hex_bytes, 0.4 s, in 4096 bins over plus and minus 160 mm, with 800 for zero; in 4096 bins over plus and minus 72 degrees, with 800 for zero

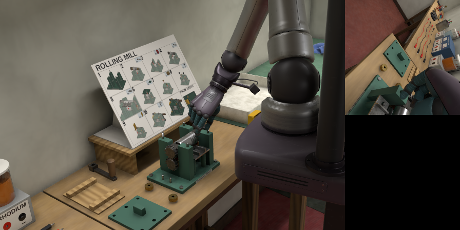R 55 629 1231, -24 95 21, -60 2 -80, 23, tips 15 21 124, 15 73 125, 6 44 74, -10 40 66, -21 39 59. Camera 798, -3 42 91, 100 6 0

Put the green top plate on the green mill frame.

85394E7CE821820880AFA8017C5800802839800800800800800800800800800800
